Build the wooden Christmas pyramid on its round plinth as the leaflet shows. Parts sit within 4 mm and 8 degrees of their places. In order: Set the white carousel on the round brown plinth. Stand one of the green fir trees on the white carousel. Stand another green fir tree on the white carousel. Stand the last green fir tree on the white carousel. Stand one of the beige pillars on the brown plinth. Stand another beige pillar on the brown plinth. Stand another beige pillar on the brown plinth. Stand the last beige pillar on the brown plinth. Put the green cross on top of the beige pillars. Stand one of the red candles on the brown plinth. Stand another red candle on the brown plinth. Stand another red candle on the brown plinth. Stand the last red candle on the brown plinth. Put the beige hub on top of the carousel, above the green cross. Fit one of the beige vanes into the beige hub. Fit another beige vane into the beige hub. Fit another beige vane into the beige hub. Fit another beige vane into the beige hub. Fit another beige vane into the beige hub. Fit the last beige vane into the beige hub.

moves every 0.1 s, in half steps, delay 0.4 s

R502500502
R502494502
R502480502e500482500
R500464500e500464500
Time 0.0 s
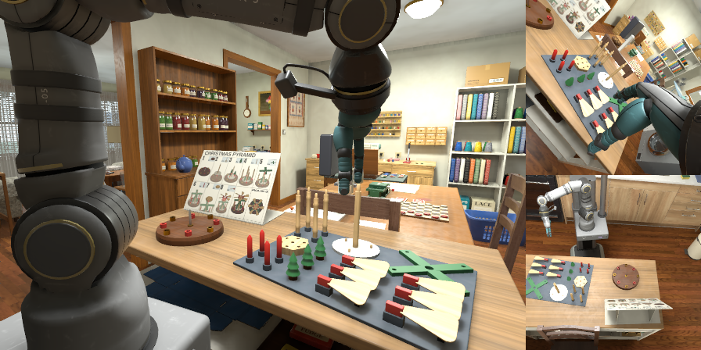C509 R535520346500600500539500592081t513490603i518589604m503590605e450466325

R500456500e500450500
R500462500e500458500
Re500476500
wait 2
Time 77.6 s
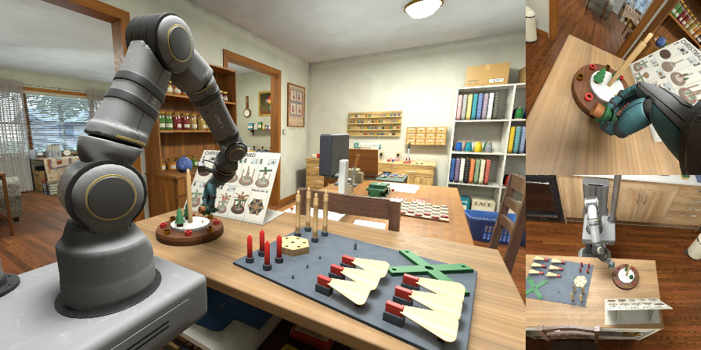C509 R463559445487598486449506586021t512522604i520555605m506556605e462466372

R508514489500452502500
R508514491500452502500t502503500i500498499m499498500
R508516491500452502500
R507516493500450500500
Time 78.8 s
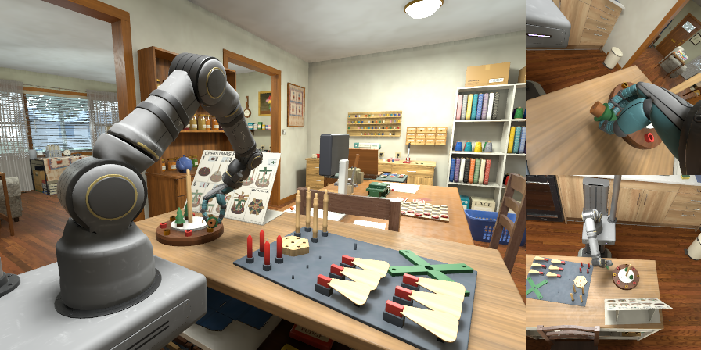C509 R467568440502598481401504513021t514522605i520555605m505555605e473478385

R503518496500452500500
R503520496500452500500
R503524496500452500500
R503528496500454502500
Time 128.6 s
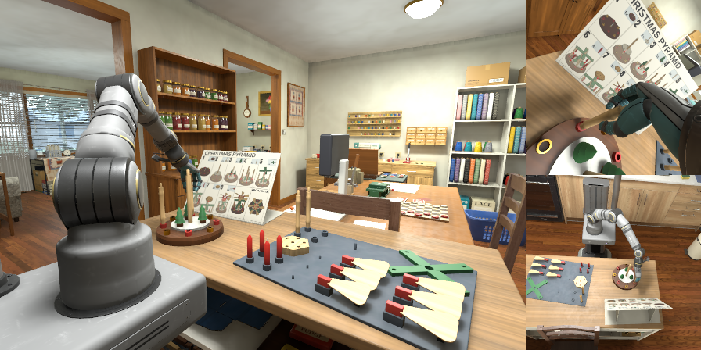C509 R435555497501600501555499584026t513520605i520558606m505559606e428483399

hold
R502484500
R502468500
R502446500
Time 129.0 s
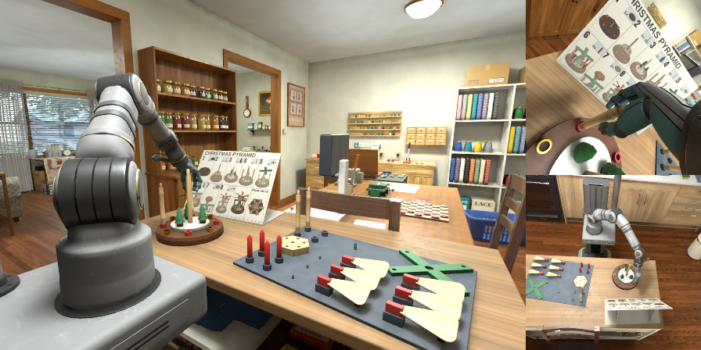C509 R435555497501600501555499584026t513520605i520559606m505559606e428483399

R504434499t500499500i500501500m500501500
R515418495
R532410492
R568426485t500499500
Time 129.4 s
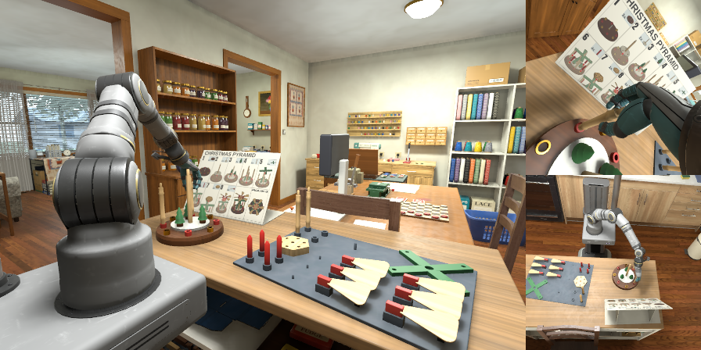C509 R435550497501600501555499584026t513520605i520559606m505559606e429482398

R602452479500502500500
R627480474498504500500
R636496474
R638504472500504502500
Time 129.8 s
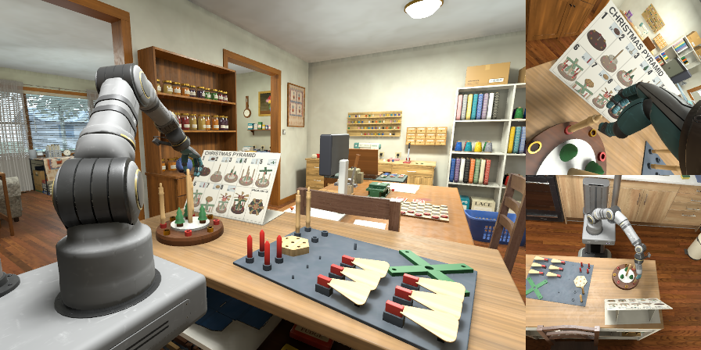C509 R441536495501600501555499584028t513519605i520560606m505560606e432478394

R638506472500504502500
R636508472500506500500
R636508472
R636510472500504500500
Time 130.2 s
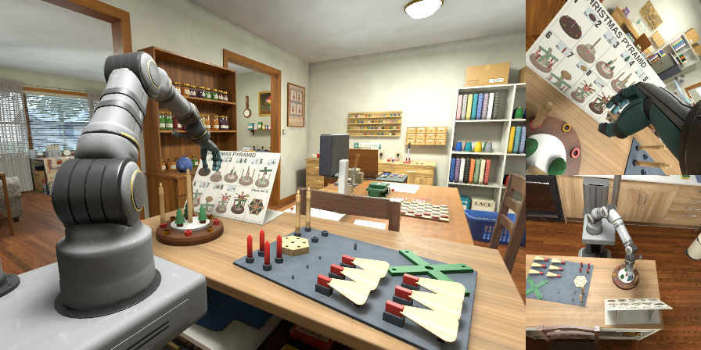C509 R461535491501600500556499583028t513519605i520560606m505560606e441474391

R636508472500504500500
R636508472500504500500
R636508474500504500500
R636508474500504500500
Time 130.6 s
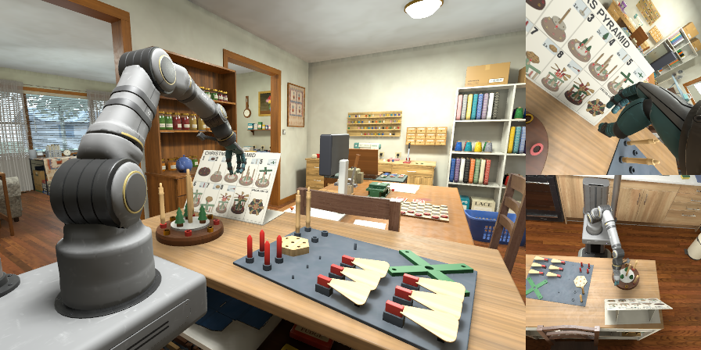C509 R486537486500600500559500581028t513519605i520560606m505560606e449473390

R636508472500506500500
R636510472
R634510472500504500500
R625508474500504500500
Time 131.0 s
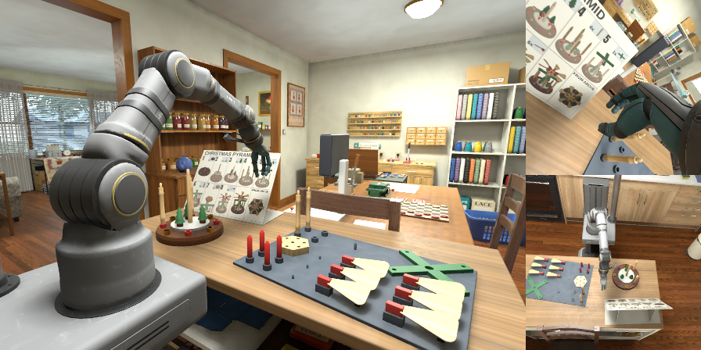C509 R506538482500600500560500580028t513519605i520560606m505560606e459476390

R613508477
R587506483
R562504488
R532504492
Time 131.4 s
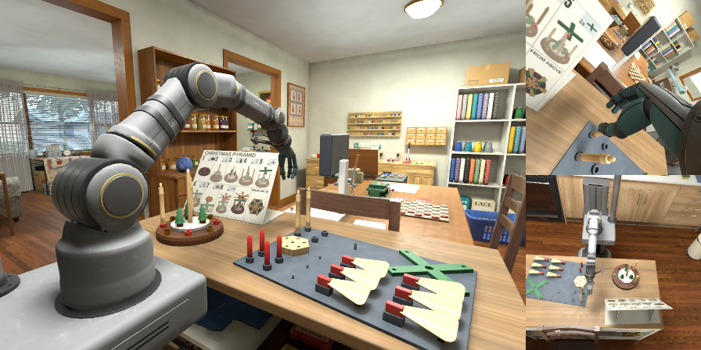C509 R531540477500600500563500578028t513519605i520560606m505560606e470482391

R515506497
R504508499
hold
R500504500
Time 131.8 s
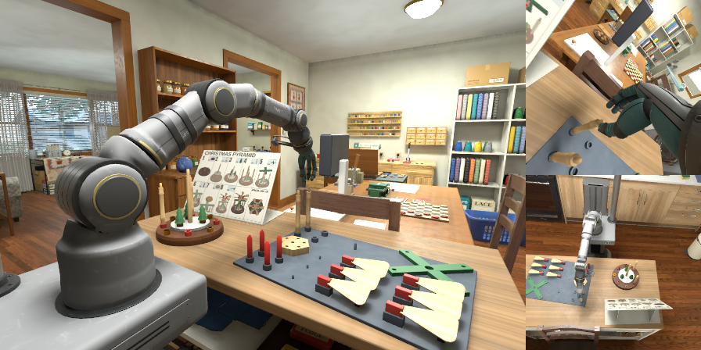C509 R541541475500600500563500578028t513519605i520560606m505560606e477488392

hold
hold
hold
hold
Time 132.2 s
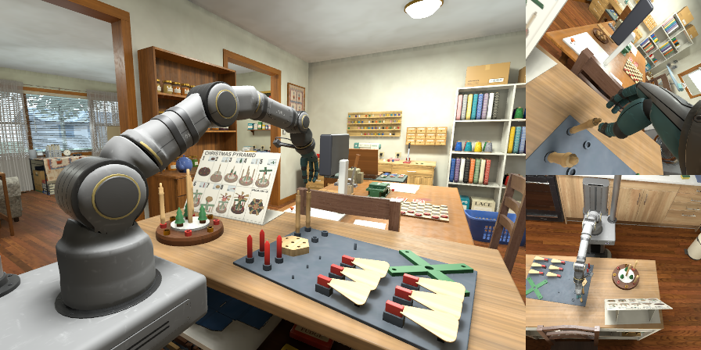C509 R542542475500600500563500578028t513519605i520560606m505560606e478489392

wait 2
R500512498
R501528496
R501552496
R500566498
R502568498
R502560500
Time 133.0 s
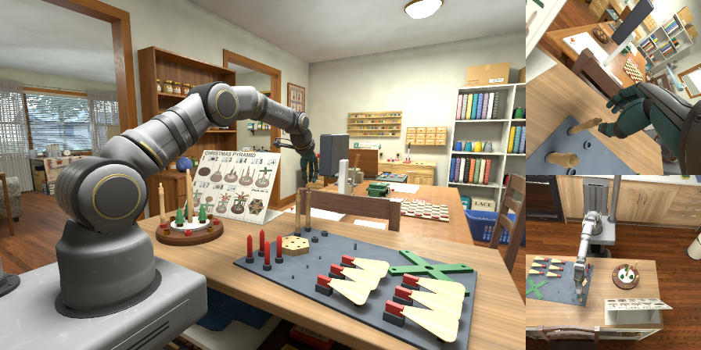C509 R542544474500600500563500578028t513519605i520560606m505560606e478489392

R500548498
R500536500
R500520500
hold
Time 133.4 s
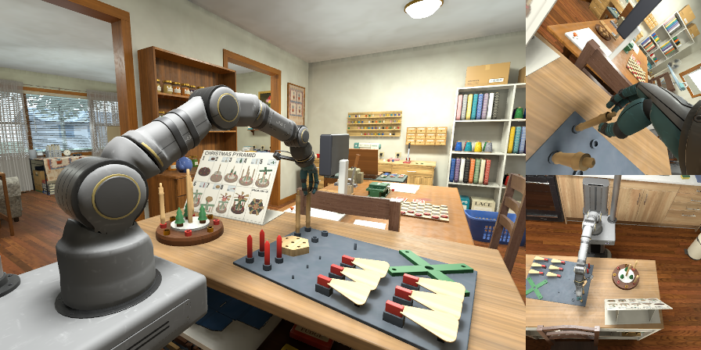C509 R542555474500600500563500578028t513519605i520560606m505560606e479491393

R500502498
hold
Rt500506500i500494500m500494500
hold
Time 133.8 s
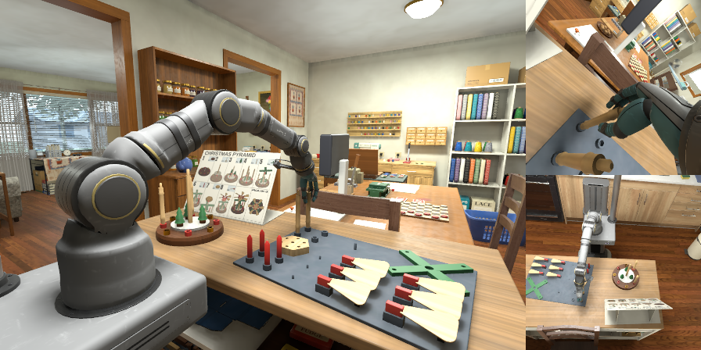C509 R542560474500600500563500578028t513519605i520560606m505560606e479492394

Ri500494500m500494500
Rt500505500i499493500m500494500
Rt500505500i499494500m500494500
Rt500505500i500493500m500494500
Rt500503500m500493500
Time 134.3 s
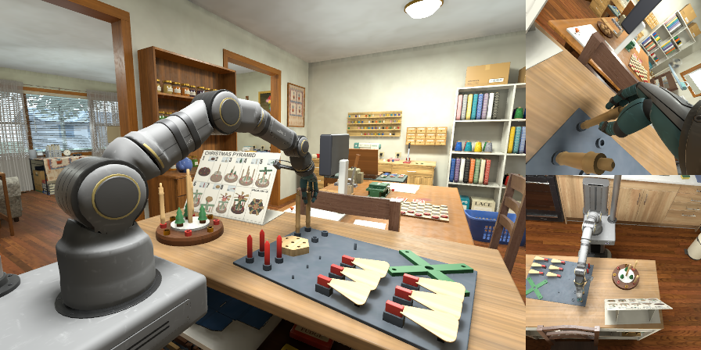C509 R542560474500600500563500578019t513523605i521555606m505555606e479492394

Rt500503499i500497499m500498499
Rt501507498i499497498m500497498
Rt501508497
Rm500498498
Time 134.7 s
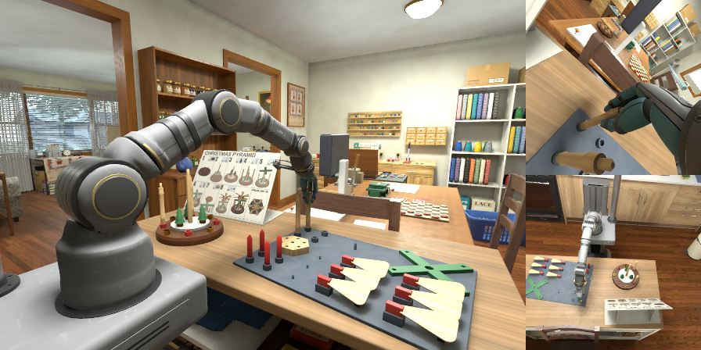C509 R542559474500600500563500578010t513527605i520549606m505549606e479492394

Rt500506498
hold
hold
R500484500
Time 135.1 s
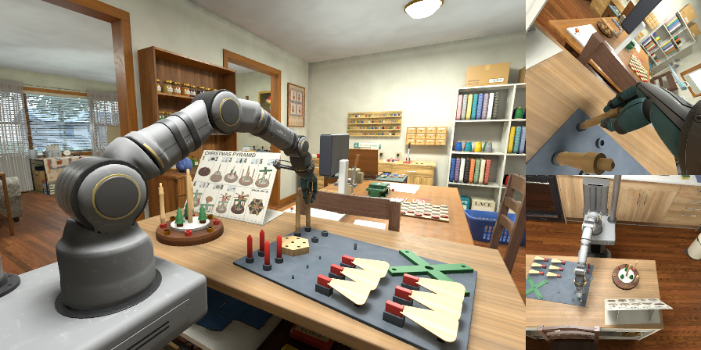C509 R542560474500600500563500578009t513527605i520549606m506548606e479492394

R498470500
R485452501
R467446500
R434452503500498500500
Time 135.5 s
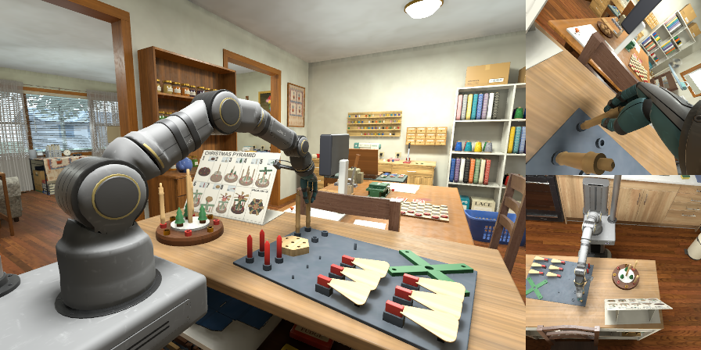C509 R542560474500600500563500578009t513528604i520549605m506549605e479492394

R403462505
R378476506500496500500
R368484506500494500500
R366492506
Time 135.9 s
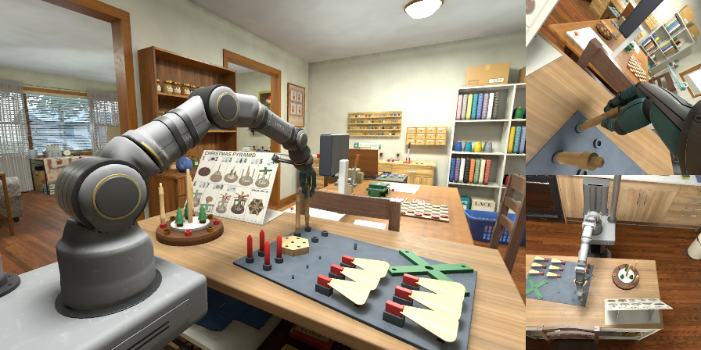C509 R539552474500600500563500577009t513528604i520549605m506549605e475487392

R366496506500494500500
R366498506500494500500
R366498506500494500500t502506499i499496499
R366498506500494500500
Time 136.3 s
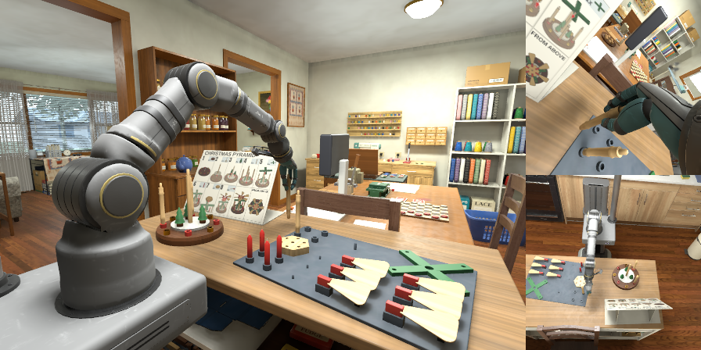C509 R519548476501600500561500579009t513528604i520549605m506549605e463477390

R366498506500494500500
R368498506500494500500
R374498506
R391498507500496500500
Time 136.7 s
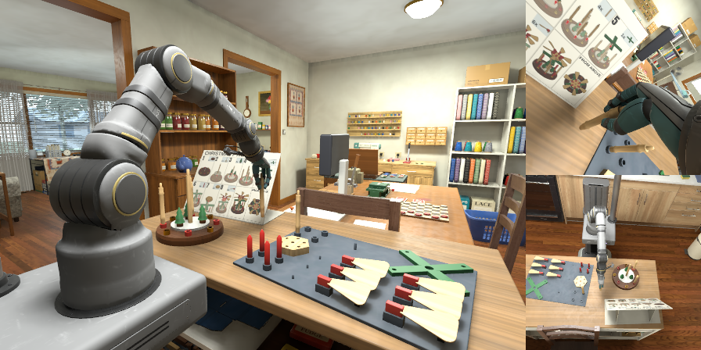C509 R496548477501600500558499581009t513527604i520549606m506549605e451471387

R409498504
R434498503
R453500501
R475502501
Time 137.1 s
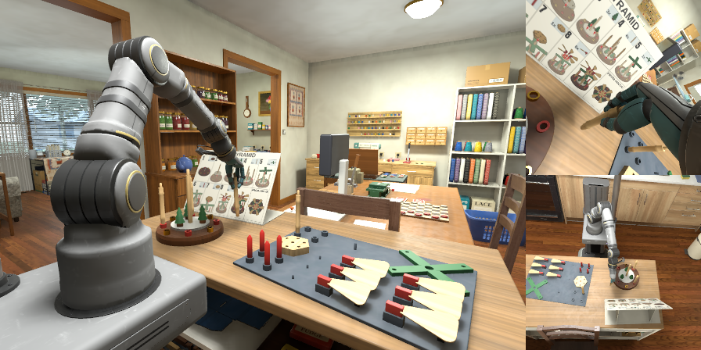C509 R471548479501600501556499583009t514527605i520549606m506549605e442469385

R490506500
R500508500
R502508500
Rt500506498
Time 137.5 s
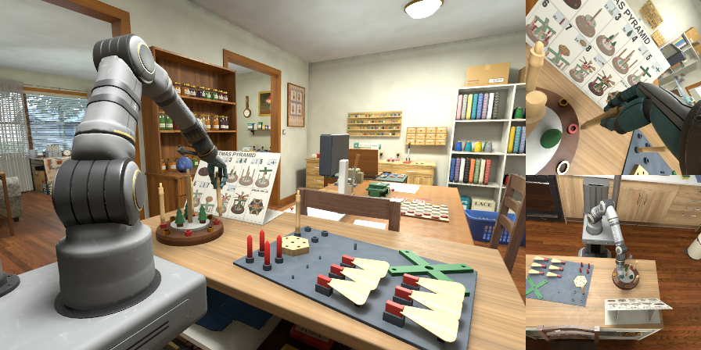C509 R462548479502600501555499583009t514527605i520549606m506549605e438469385

hold
hold
hold
hold
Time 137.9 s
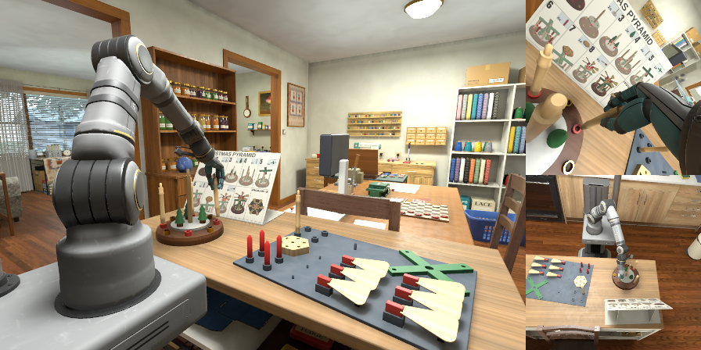C509 R461549479501600501555499583009t514527605i520549606m506549605e437470385

hold
hold
hold
hold
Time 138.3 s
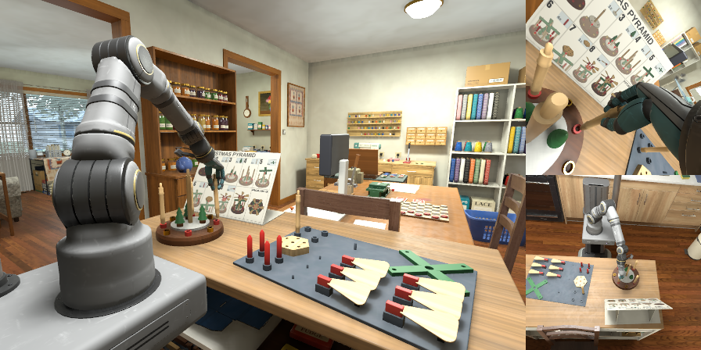C509 R461549479501600501555499583009t513527604i520549606m506549605e437470385

R502500498502500502500
R502502498503498507500
R503504496502498509500
R505506497500500508500
R502508498501500506500m500498500
R502508498
R502510498
R502510498
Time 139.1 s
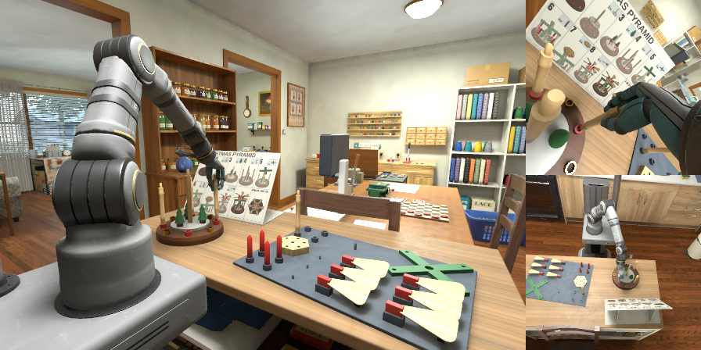C509 R461550479497600502555500584009t513527604i520549606m506549605e439469385

R502512500
R502512500
R502500500
hold
